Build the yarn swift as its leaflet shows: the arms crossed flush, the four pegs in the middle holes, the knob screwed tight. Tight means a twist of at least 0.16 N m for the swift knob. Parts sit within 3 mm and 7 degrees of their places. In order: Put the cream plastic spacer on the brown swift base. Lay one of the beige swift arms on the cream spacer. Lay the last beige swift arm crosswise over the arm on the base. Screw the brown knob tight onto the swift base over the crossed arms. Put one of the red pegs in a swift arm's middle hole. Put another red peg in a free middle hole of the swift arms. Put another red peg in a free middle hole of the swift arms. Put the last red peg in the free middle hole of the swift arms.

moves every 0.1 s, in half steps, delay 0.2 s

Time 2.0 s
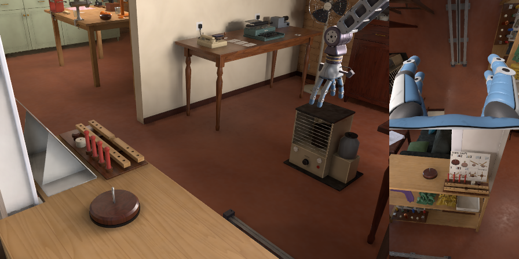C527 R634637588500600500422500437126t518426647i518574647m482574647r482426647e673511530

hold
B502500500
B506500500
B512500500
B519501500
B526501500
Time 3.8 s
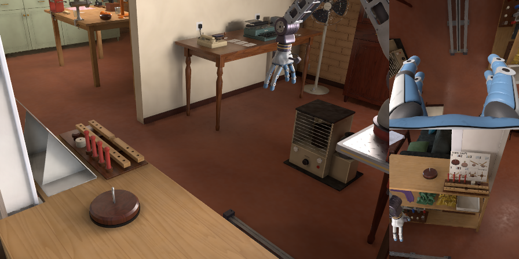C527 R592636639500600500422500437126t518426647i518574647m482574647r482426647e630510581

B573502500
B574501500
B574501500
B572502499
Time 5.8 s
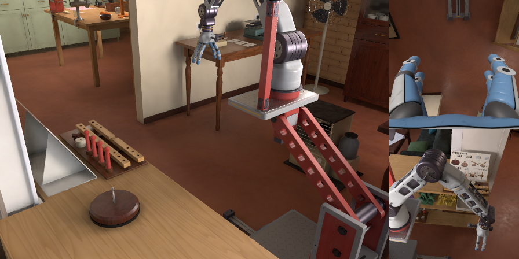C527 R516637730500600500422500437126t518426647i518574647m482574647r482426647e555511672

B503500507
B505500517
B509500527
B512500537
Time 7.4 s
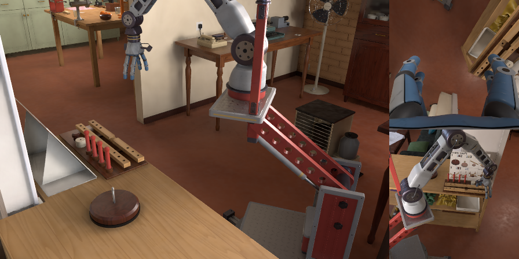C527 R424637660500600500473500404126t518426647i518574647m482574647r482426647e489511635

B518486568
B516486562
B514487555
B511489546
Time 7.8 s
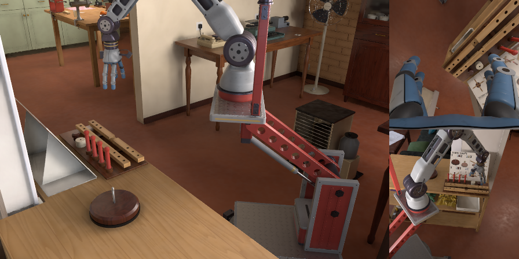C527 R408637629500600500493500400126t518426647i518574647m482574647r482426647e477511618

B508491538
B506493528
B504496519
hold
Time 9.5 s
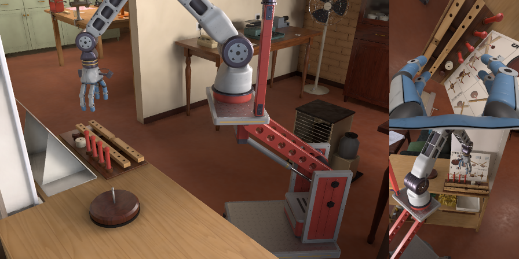C527 R398645587500600501474501404099t518442647i518556647m482556647r482444647e464518594

R449558527498534502500t500507500i500489500m500489500r500511500
R443560540500534500500t500508500i500489500m500489500r500511500
R441562546500534500500t500509500i500489500m500489500r500511500
R445566544500530502500t500509500i500490500m500490500r500510500
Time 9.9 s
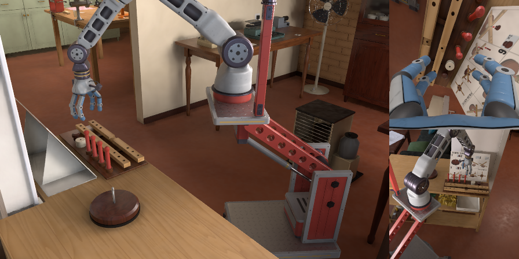C527 R388657590500600500450500413078t518449647i518543647m482543647r482457647e454531597

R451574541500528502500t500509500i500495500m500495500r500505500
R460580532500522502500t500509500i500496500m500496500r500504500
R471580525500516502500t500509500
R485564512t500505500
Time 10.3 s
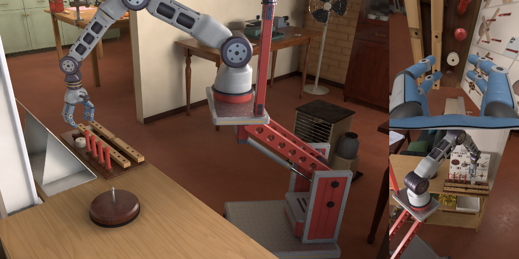C527 R376672599500600500432500427058t518460647i518534647m482534647r482466647e444547602

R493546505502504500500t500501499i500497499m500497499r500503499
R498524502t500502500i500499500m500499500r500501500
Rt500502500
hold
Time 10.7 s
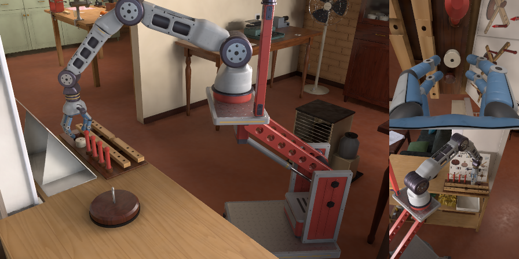C527 R373685602501600500428501431049t518466647i518531647m482531647r482469647e440557603

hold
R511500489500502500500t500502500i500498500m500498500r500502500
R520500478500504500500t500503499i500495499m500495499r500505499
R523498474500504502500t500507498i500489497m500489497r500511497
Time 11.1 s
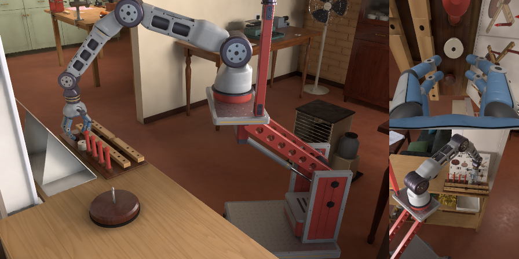C527 R373685602500600500427500431047t518468647i518531647m482531647r482469647e440556602

R520498478500504500500t500502499i500498499m500498499r500502499
R513500487t500500501i500502501m500502501r500498501
hold
Ri500503501m500503501r500497501
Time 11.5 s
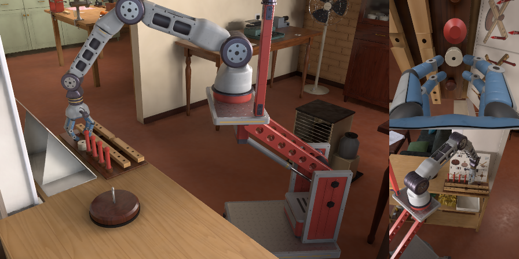C527 R378685597500600500425500433036t518473645i518525645m482525645r482475645e442553600

hold
hold
R498508500
R498518500
R500524500
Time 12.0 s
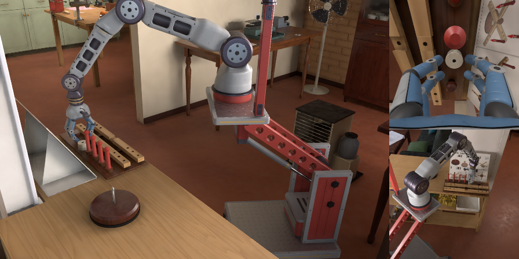C527 R378685597500600500425500434041t518471647i518529647m482529647r482471647e441553600

R500526500
R500526500
R500526500
R502522500
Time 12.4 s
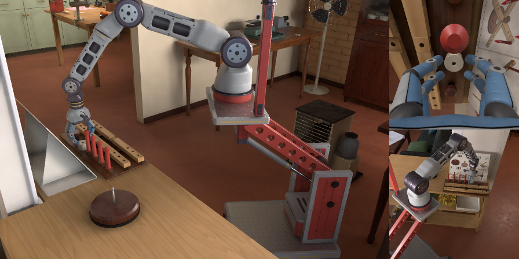C527 R378690597500600500425501434041t518471647i518529647m482529647r482471647e440558600

R500516500
hold
hold
R500500500
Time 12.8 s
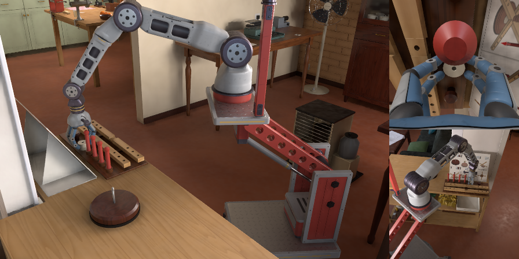C527 R378694597500600500425501434041t518471647i518529647m482529647r482471647e439560600

hold
Rt500502500i500498500m500498500r500502500
Rt500506500i500495500m500495500r500505500
hold
Rt500506500i500495500m500495500r500505500
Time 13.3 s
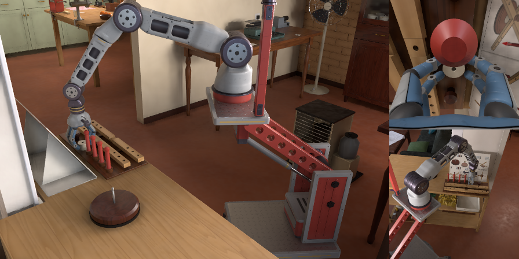C527 R378695597500600500425500434038t518474647i518527647m482527647r482473647e439560600

Rt500506500i500495500m500495500r500505500
Rt500506500i500495500m500495500r500505500
Rt500501500i500494500m500494500r500505500
Ri500499500m500500499r500505500
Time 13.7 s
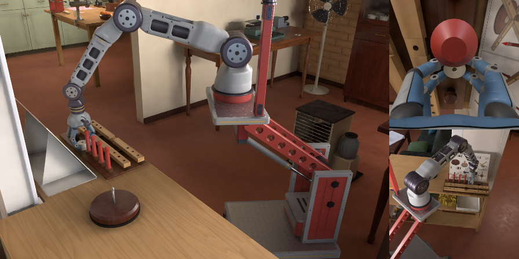C527 R378695597500600500425500434026t518480647i518522647m482522647r482479647e439560600

Rt500505499i500496499m500496499r500504499
Rt500511496i500489496m500489496r500511496
Rt500513495i500484494m500483494r500514494
Ri500484494
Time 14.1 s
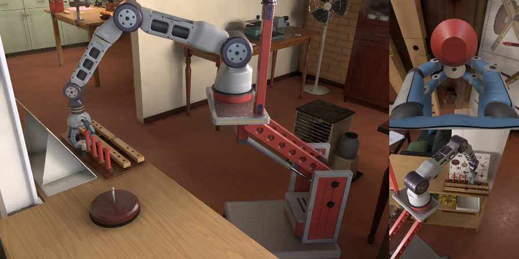C527 R378695597500600500425501434024t519481647i518522647m482522647r482481647e439560600

R500498500
R500488500m500485495r500512496
R500476500
R500470500
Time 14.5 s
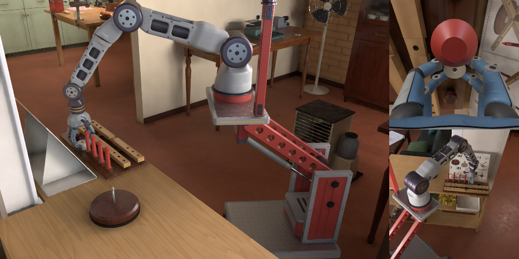C527 R378694597500600500425501434022t519482646i518521647m482521646r482482646e439560600

R500472500
R500484500
R500494500
hold
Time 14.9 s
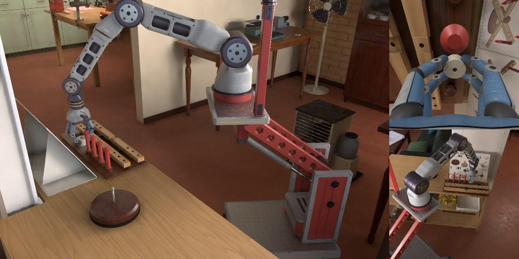C527 R378688597500600500425500434022t519482646i518521646m482521646r482482646e441556600

hold
R500472500
R500442498
R503416494i500484494m500484494r500513495
R505406487t499510497i500485495m500485495r500512496
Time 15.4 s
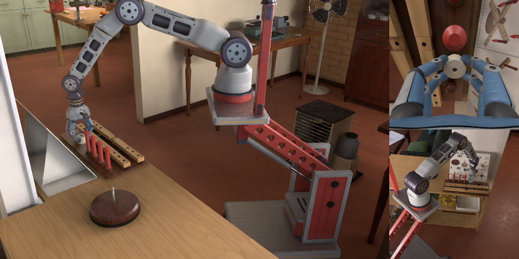C527 R378682597500600500425500434022t519482646i518521646m482521646r482482646e442551600

R516410465
R528428443t499511496i500484494m500484495r500513495
R541458422t500510497i500485495m500485496r500513496
R548482411t500510496
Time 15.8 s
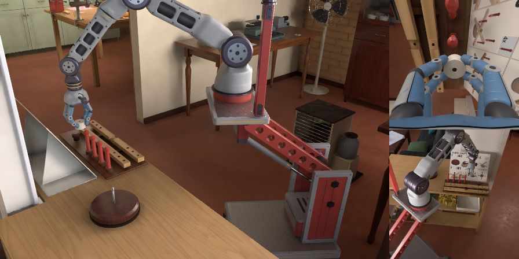C527 R382664589500600500425500434022t519482647i518520646m482520646r482482646e450537596

R552496405
R552498405
R553500403
R553502403
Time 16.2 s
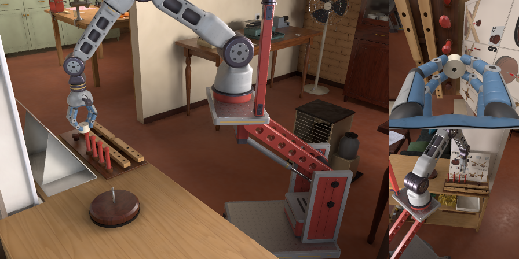C527 R393662569500600501425500434022t519482646i518520646m482520647r482481646e456531584

R552502405
R552502405498502500500
R552500405
R552502405
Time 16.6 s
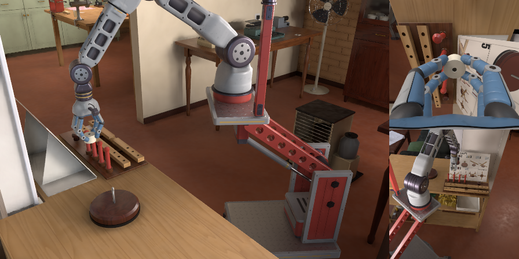C527 R404662548500600500425500434022t519482646i518520646m482520647r482481646e461528572

R552504405
R553504403
R553502403
R552502405
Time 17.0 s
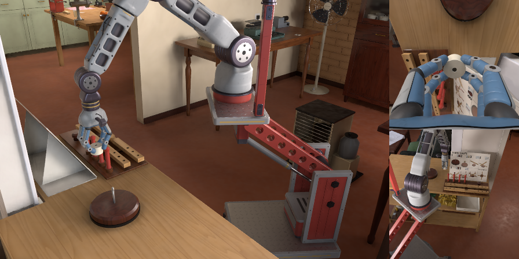C527 R416663527500600500425500434022t519482646i518520646m482520647r482481646e468528559

R552502405
R552504405
R550506407
R547512415
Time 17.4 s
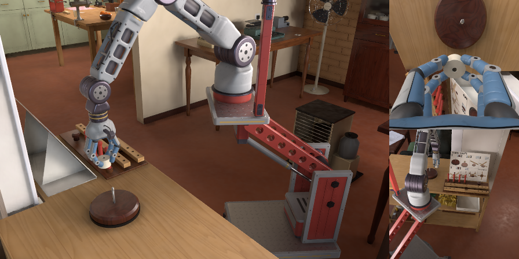C527 R427663507500600500425500434022t519482646i518520646m482520647r482481646e474530547

R533522439
R518530466
R507522487
hold
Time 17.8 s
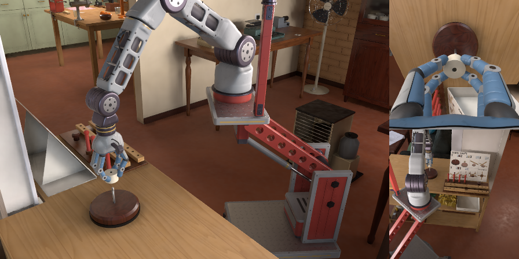C527 R434668493500600500425500434022t519482646i518520646m482520647r482481646e478535539

R500500500
Rt499510497i501486495m501485495r501513495
hold
R498508502
R496518502
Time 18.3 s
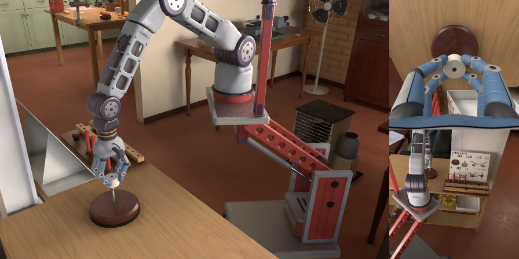C527 R435669492500600500425500434022t519482647i518520646m482520647r482481646e478536538

R496518500
R498512500
R500512500
R500514500
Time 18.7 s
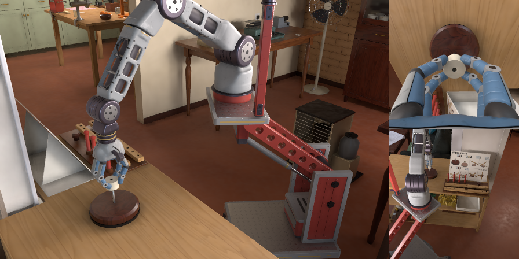C527 R434672493500600500425500434022t519482647i518520646m482520647r482481646e477538537

R500510500
hold
Ri501486495m501485494r501513495
Ri501486495m501485494r501513495
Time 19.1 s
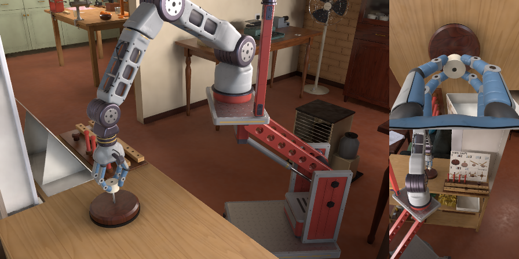C527 R434674493500600500425500434022t519482647i518520646m482520647r482481646e476540537

R500502500i501486496m501485495r501513495
R500514500i501486495m501486495r501513495
R500530500
R500540500i501486495m501486495r501513495
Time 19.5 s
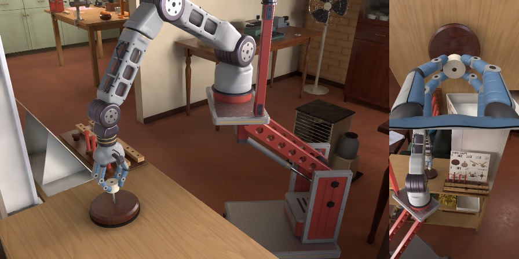C527 R434675493500600500425500434022t519482647i518520646m482520646r482481646e476541537

R500544500i501486495m501486495r501513495
R500540500i501486495m501486495r501513495
R500534500i501486495m501486495r501513495
R500524500i501486495m501486495r501513495
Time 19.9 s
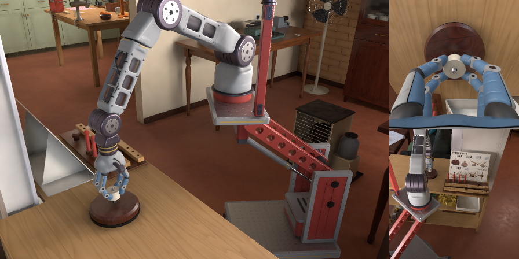C527 R434684493500600500425500434022t519482647i518520646m482520646r482481646e473547534

R500518500i501486495m501486495r501513495
Ri501486495m501486495r501513495
R500502500i501486495m501486495r501513495
Ri501486495m501486495r501513495
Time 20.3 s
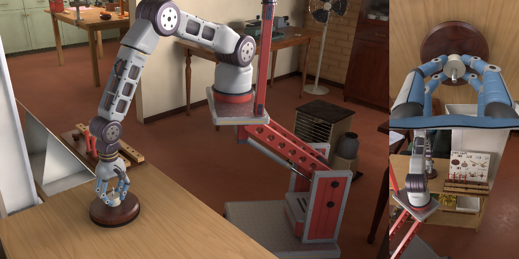C527 R434688492500600500425500434024t519481647i518521646m482521646r482480646e473550533

Rt499511496i501485495m501485495r501514495
Rt499509497i501488496m501488496r501512496
Rt500503499i500496499m500496499r500504499
Rt500499500i500501500m500501500r500499500
hold
Rt500499500i500501500m500501500r500499500
Rt500499500i500501500m500501500
Rt500497500i500503500m500503500r500497500
Rt500492500i500507500m500507500r500493500
Rt499489499i500511500m500511500r500489500
Rt500493499i500507500m500507500r500493500
Ri500502500m500502500
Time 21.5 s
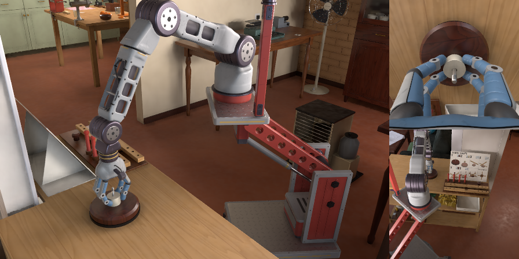C527 R434688493500600500425500434035t519475647i518526647m482526647r482475646e473550533

R500496500t500501500
R500474500
R500446502
R499418508
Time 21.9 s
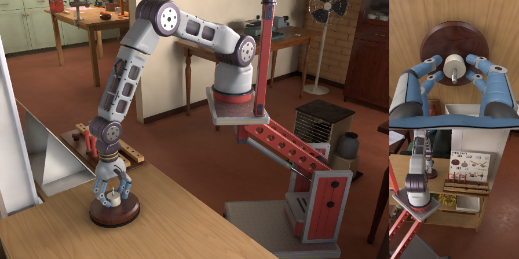C527 R434688493500600500425500434044t519470646i518530647m482530647r482470646e473548534

R498402516
R497398532
R495406548
R495426570
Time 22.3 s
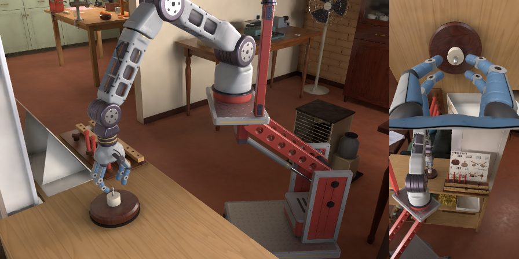C527 R434669495500600499425499434043t518471646i518530647m482530647r482470646e478533541

R497448588
R493476602
R489498607502502500500
R482512609
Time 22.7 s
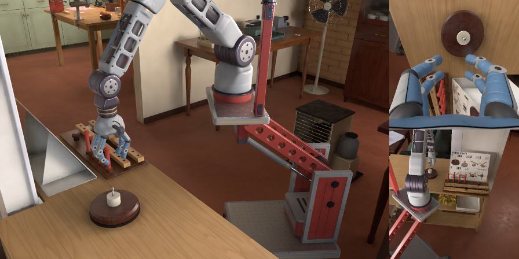C527 R433655512500600499425499434043t518471646i518530647m482530647r482470646e480520554

R479514606
R475518604
R473522604
R471524603
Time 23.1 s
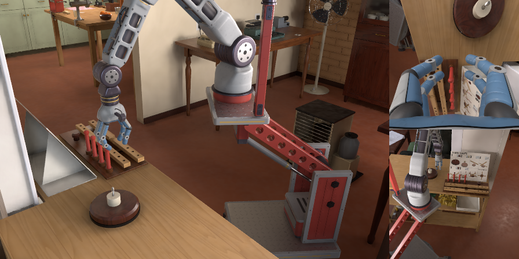C527 R429657535500600500424500435043t518471646i518530647m482530647r482470646e475518565

R469526601
R467526601
R465528599
R465528599
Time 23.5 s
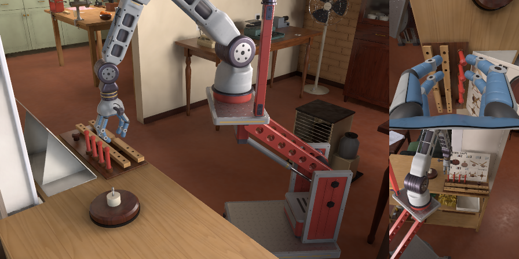C527 R422663557500600500424500435043t518471646i518530647m482530647r482470646e467520577

R463530599
R463528601
R463530599
R463530599
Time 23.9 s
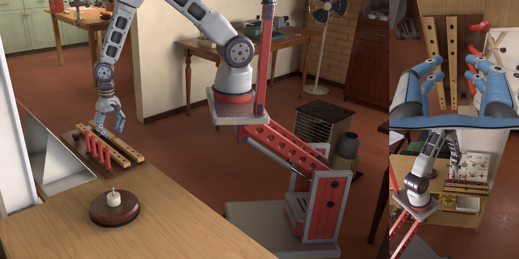C527 R415669579500600500424500435043t518471646i518530647m482530647r482470646e459525590

R463532599
R463530599
R464530597
R464532595500502500500
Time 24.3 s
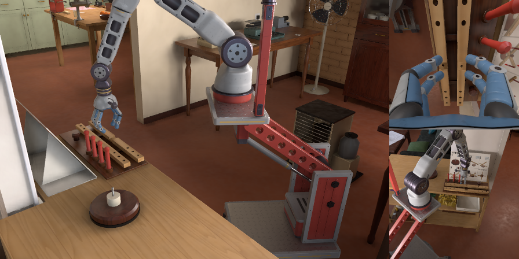C527 R407675601500600500424500435043t518471646i518530647m482530647r482470646e453532604

R467536587
R477540562
R488540533
R495524512
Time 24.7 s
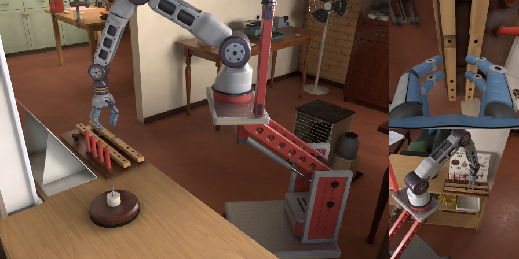C527 R399683620501600499424500435043t518471646i518530647m482530647r482470646e448541616

R500508502
hold
hold
R500508500
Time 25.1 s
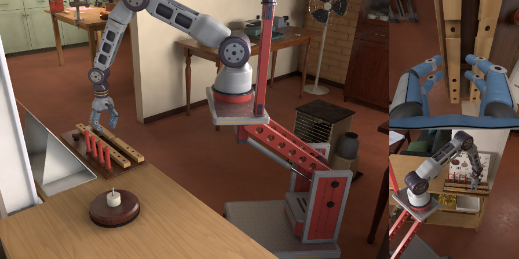C527 R398687623500600500424500435043t518471646i518530647m482530647r482470646e447544617

R500518502
R500530502
R500536500
R498530500
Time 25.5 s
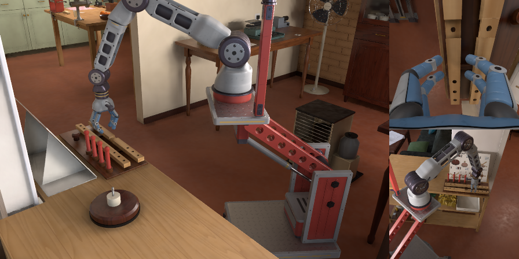C527 R398690623500600500424500435043t518471646i518530647m482530647r482470646e445547617

R500518500
R500508500
hold
hold
